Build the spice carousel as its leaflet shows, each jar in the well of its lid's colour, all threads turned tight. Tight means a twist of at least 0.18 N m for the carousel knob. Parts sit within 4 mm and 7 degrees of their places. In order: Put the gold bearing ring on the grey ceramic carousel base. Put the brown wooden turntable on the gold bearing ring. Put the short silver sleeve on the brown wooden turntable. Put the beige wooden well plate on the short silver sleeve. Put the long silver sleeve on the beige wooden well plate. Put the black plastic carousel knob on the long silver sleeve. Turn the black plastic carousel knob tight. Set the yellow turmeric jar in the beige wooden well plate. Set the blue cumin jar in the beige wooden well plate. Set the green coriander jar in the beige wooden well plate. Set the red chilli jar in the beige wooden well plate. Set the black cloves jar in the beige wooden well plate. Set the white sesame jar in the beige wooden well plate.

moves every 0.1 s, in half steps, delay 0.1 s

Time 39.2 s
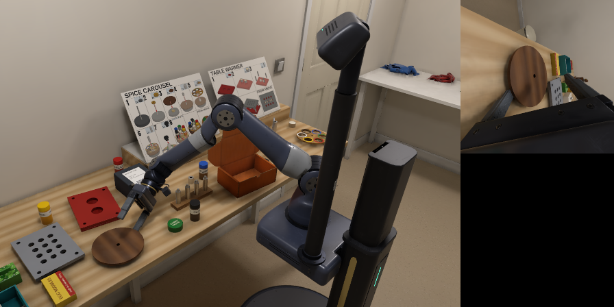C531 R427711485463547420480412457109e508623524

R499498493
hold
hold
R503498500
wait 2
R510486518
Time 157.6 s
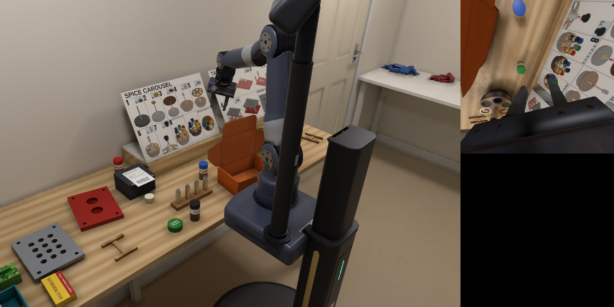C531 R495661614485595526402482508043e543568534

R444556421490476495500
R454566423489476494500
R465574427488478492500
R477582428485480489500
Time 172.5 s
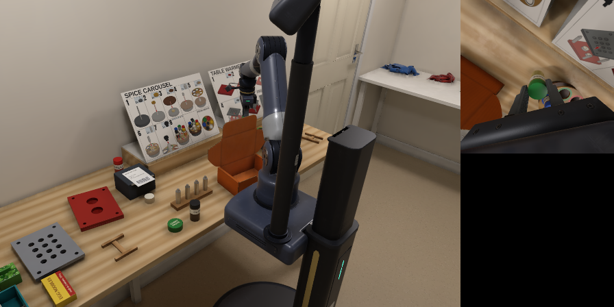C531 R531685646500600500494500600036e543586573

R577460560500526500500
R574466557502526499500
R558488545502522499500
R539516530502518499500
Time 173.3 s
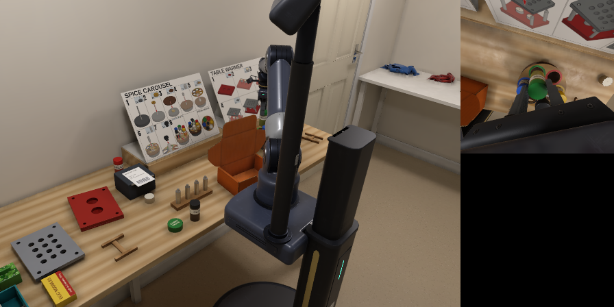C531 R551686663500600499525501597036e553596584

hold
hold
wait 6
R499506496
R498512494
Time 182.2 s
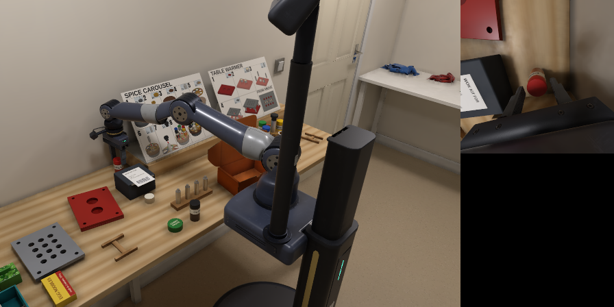C531 R396711583500600500420500561053e472634551

hold
hold
hold
hold
R503482497
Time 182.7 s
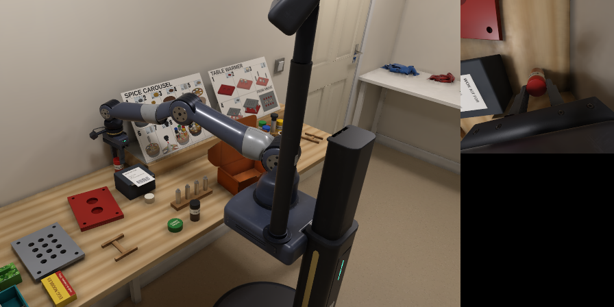C531 R396711583501600500420500561036e472634551

R503454492
R510428478
R522412465
R544410462
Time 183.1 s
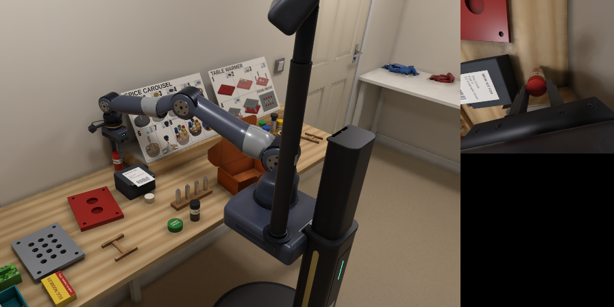C531 R397700580500600500420500561036e474627550

R569416469
R588432485
R599446504
R603458521500498500500
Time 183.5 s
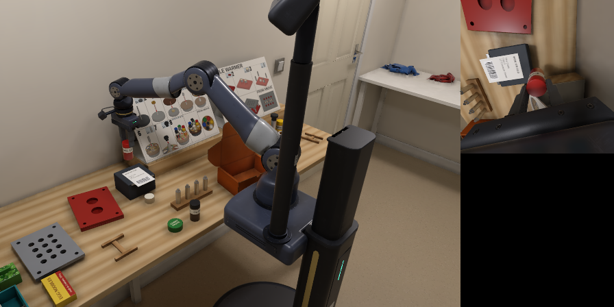C531 R412684575500600500420500561036e485603544

R606464533500492500500
R604472540499486498500
R603476545499484498500
R600480551499482498500
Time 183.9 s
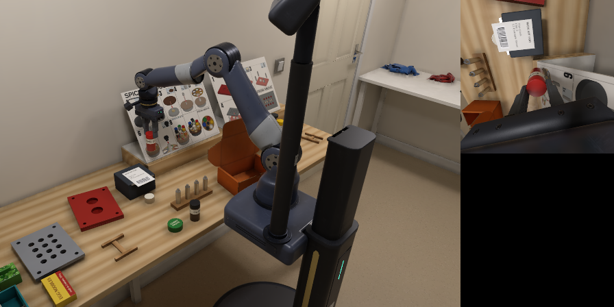C531 R432678581500600500417500556036e502587544

R598482555500480500500
R598484558500480500500
R597484559500480500500
R595486560500480497500
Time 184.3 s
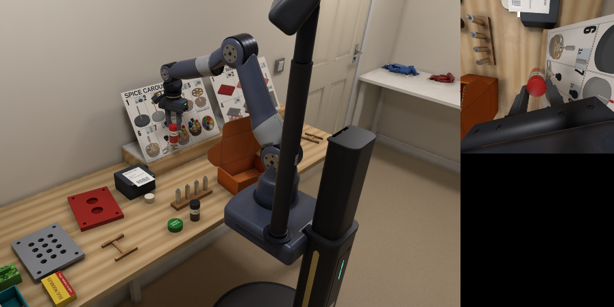C531 R456674595499600500409499541036e515580547

R594488562500480497500
R595490563500480500500
R592490563500482500500
R588490564500482500500
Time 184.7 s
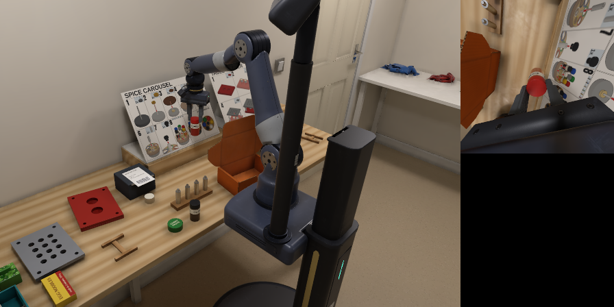C531 R474672607500600500404500529036e525577550

R590492567500480500500
R592492569502480499500
R588492567502480499500
R586494568500480500500
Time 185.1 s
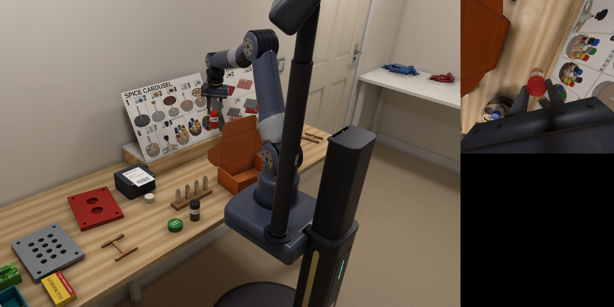C531 R496670624500600500401500512036e532577555

R587494570500482500500
R589494571500482500500
R586494568502480499500
R585494569502480499500
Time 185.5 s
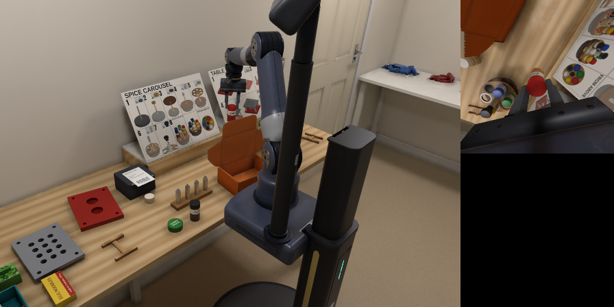C531 R515669640499600500400499498036e538580563

R583494571500482500500
R584496572500482500500
R584496572502480499500
R583496571502482499500
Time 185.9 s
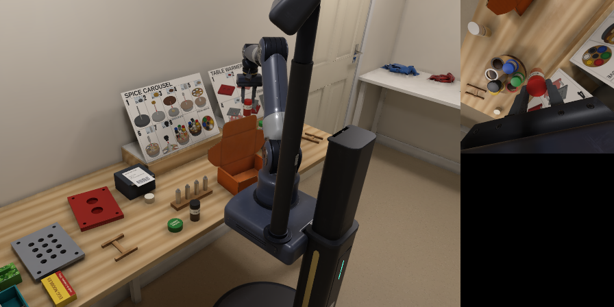C531 R533668656499600500402499483036e545587574

R583496571500488500500
R575504562
R561516545
R548538524502500499500
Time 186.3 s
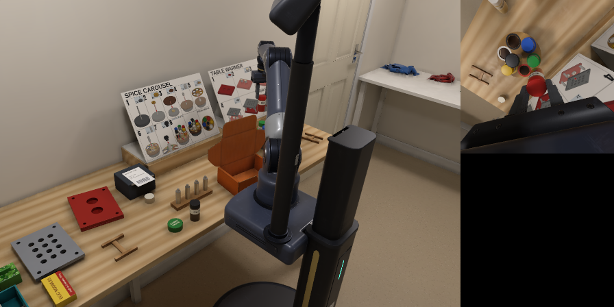C531 R549668670499600499403499475036e552598586

R543568507
R538580498
R531568496
R520542496
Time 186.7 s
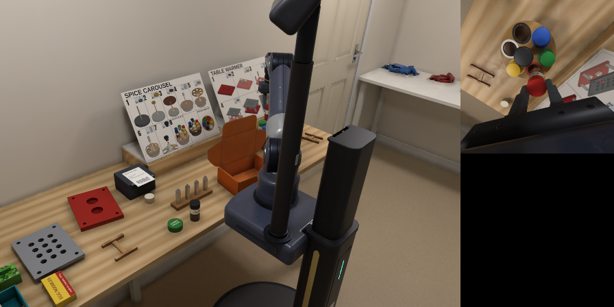C531 R559681673500600500403500475036e556605591

hold
R502502496
hold
hold
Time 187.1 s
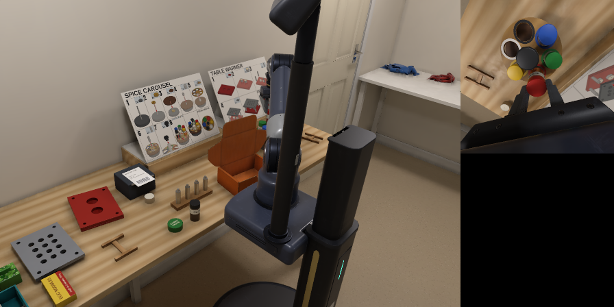C531 R561687673500600500403500475036e558606592

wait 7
R497498497
hold
hold
hold
R499504496503500500500
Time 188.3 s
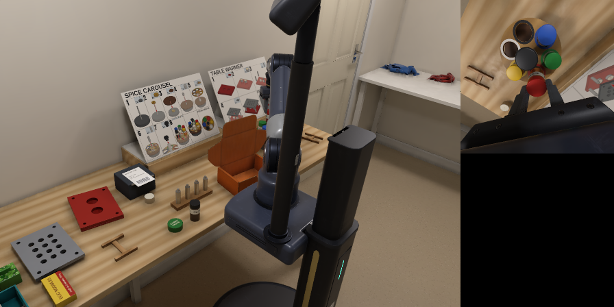C531 R561687673500600500403500475036e557606592

R497512497504500499500
R497512497
R499512498
R502514499
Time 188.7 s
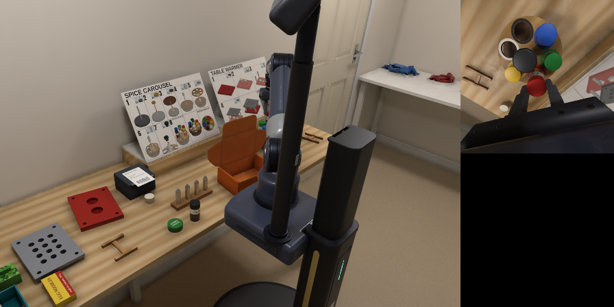C531 R560690673500600502403501475036e557605591

R500518497
R500524497
R500530497
R500528497
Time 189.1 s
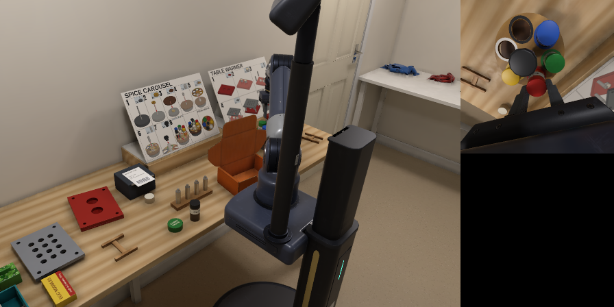C531 R561693673500600502403501475036e557607592

R500520497
R499510498
hold
hold
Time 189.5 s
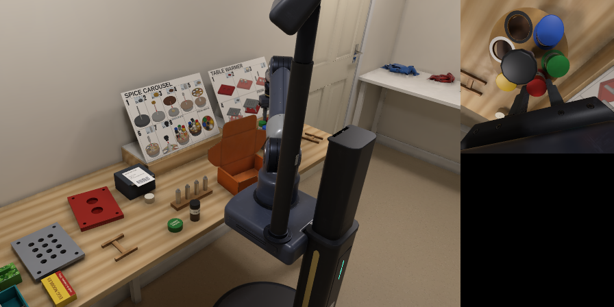C531 R561699673500600502403501475036e557609594

R500498497501498502510
R500498497501500502507
R500498497500500500500
hold
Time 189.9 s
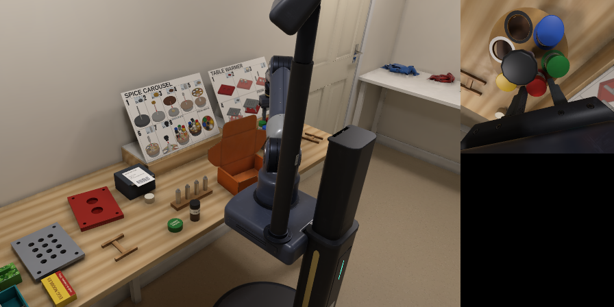C531 R561699673500600502403500475043e557608593

R499484498
R499454498
R496426490
R489408475
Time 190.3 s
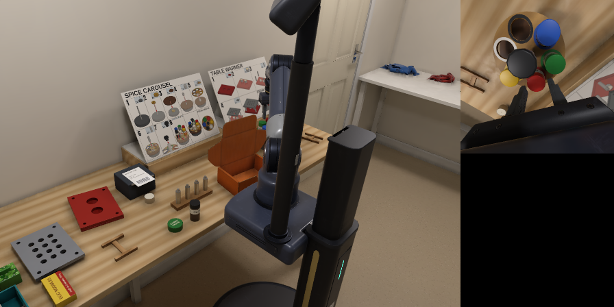C531 R560695673500600502403501475043e557607592

R479408455
R468416435
R460428421
R456438413498502501500
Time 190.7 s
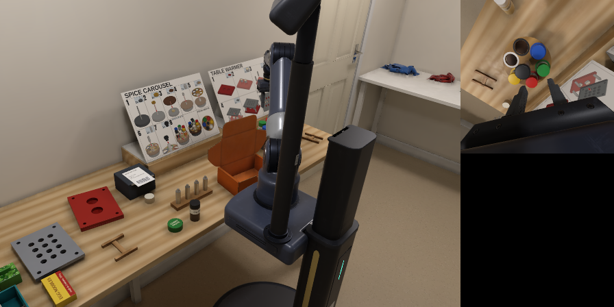C531 R555674662500600502403501475043e555593582

R455448412
R454454408
R452460406
R451466405
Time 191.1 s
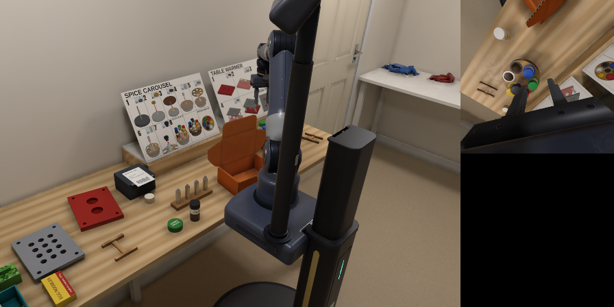C531 R545663642500600502403500476043e551579563

R451470402
R451474402
R450478403
R449480402
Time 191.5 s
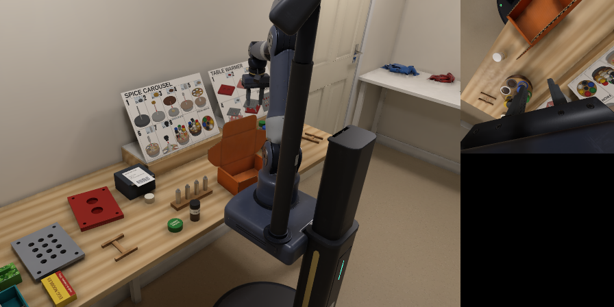C531 R535657620500600502403500476043e549570544

R450484400
R451490402497502500500
R449492402
R449494402
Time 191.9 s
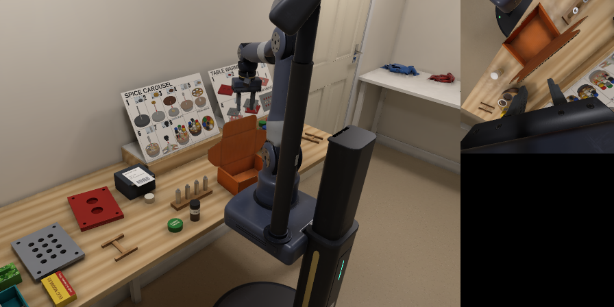C531 R525654601500600502403500476043e550566525

R447498400
R450502403
R450506403
R450510403
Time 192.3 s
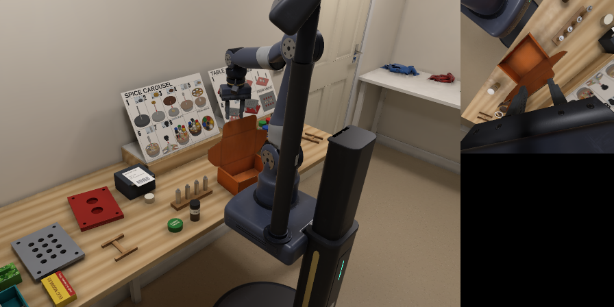C531 R513654576500600501403501477043e556566512

R449514402
R447518403
R450524406498502501500
R450530406
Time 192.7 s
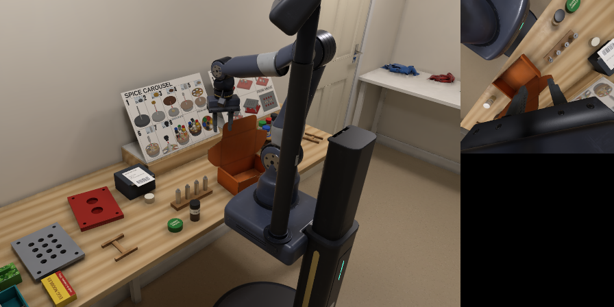C531 R502657554500600501403501477043e564567508

R451538407
R449546409
R453552413
R456560419
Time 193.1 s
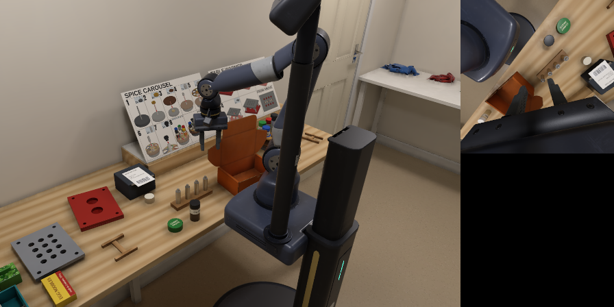C531 R491666534501600501403501477043e563566513

R461572425
R463582434
R471592446
R477600459
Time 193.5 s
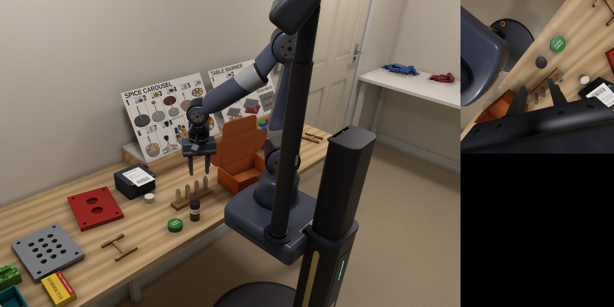C531 R484680520501600501403501478043e547566517

R485592473
R494578487
R499552496
R500524500
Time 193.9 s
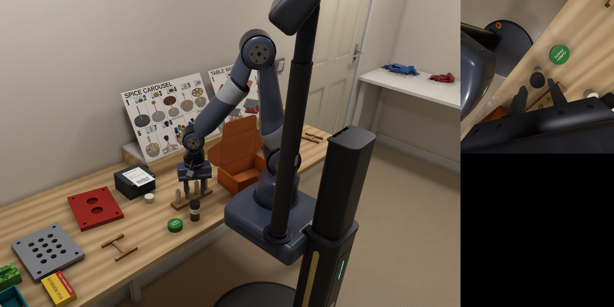C531 R481700513501600501403501478043e526570515

hold
hold
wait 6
R503500503
hold
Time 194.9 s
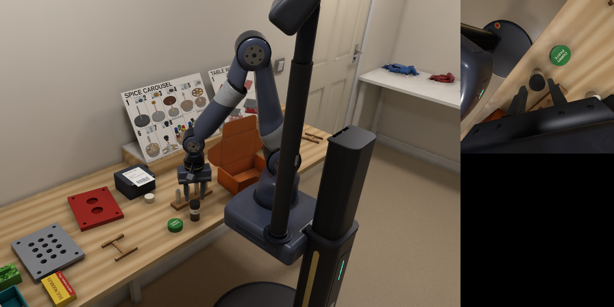C531 R481703513500600501403500478043e523571515

hold
hold
R503516503498502501510
R504532505
R504536505
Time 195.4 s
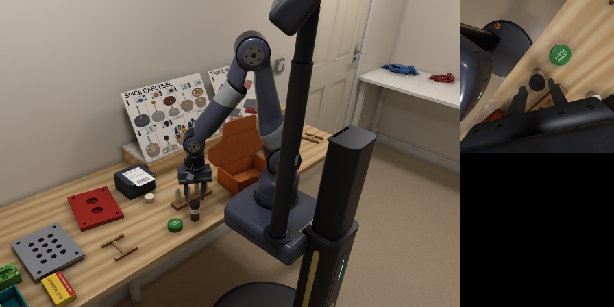C531 R481705514500600500402500478049e521572515

R503532500
R503518500
hold
hold
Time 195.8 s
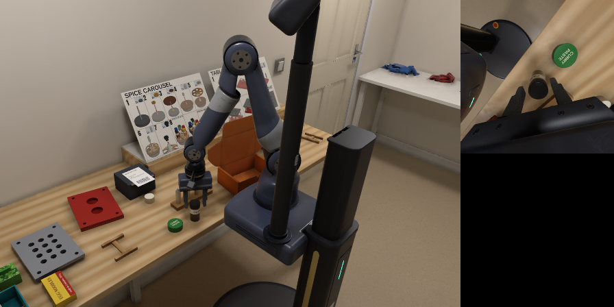C531 R481711514500600500402500479053e514575515

hold
hold
R501500502500500500471
hold
hold
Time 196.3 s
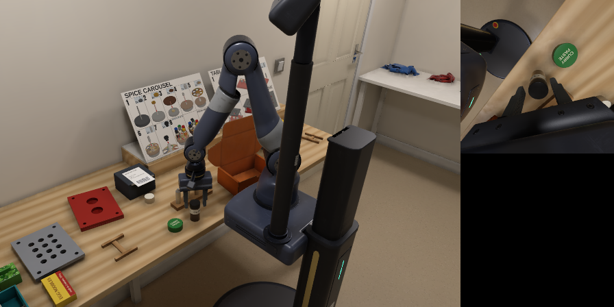C531 R481711514500600500402500479049e514575515

hold
hold
hold
R503484500
R503456500
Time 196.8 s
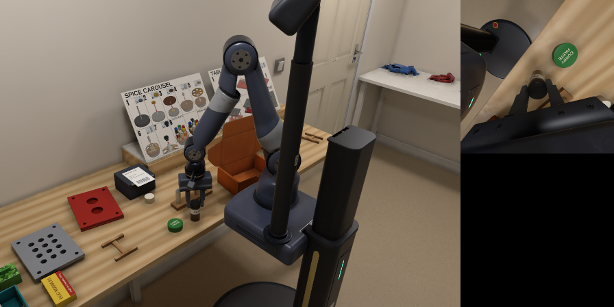C531 R481711514500600500402500479036e514575515

R508430506
R515410514
R528408526
R545418540500500500500
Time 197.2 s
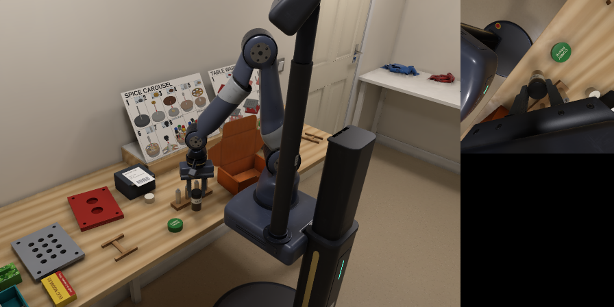C531 R483697515500600500402500478036e530569516

R559436552
R571456563
R578474568
R582488572
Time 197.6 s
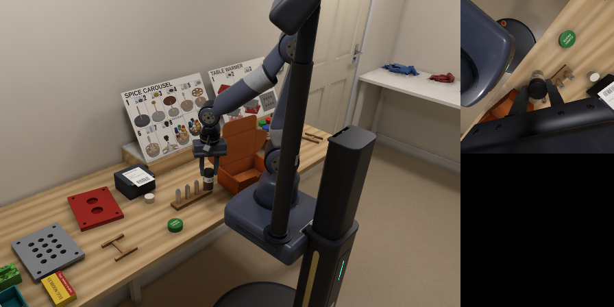C531 R493684524499600499402499478036e555566516

R580498571
R580500571502498499500
R582500572
R584500572
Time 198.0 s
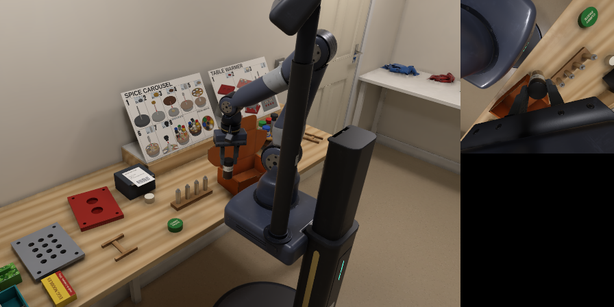C531 R512681541498600499403498478036e566567508

R583502571500500497500
R582502572
R580502573
R582500572
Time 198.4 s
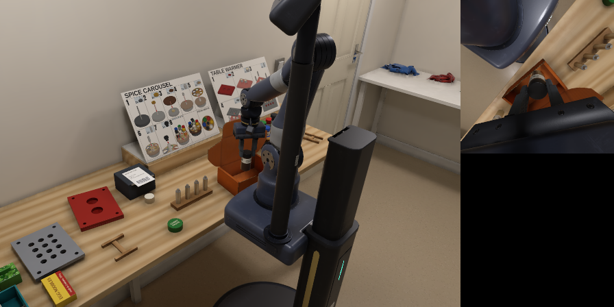C531 R529681557498600499403498477036e561567502

R582500572
R583502574500498497500
R580502576
R574502579
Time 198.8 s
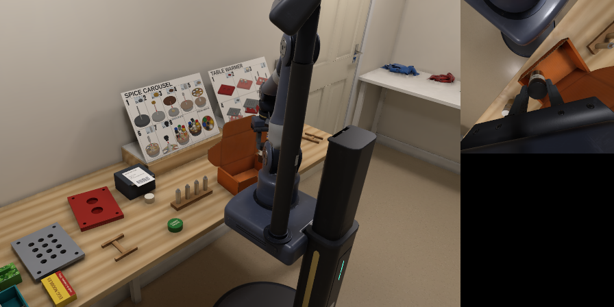C531 R544681571498600499403498477036e554566511

R567500585
R558500590
R549502595502498499500
R540504601
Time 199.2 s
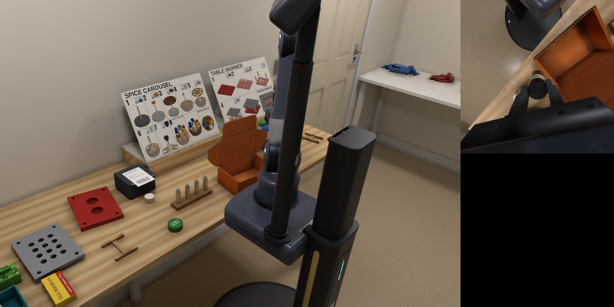C531 R559681589499600499403499477036e555567529

R528502605
R518502606
R511502604
R504504605
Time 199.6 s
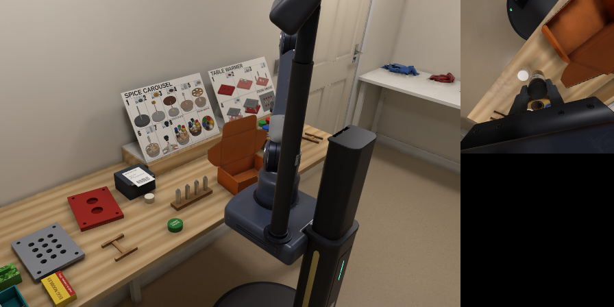C531 R567681614499600499403499476036e558572548

R502508602
R502512602
R501520587
R502530560
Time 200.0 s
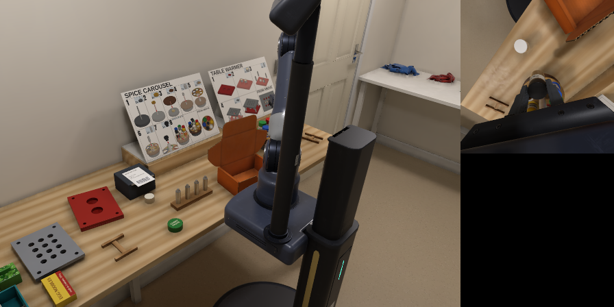C531 R568682634500600499403499476036e560580566

R501526531
R499510511
R500500500500498500500
R500498497
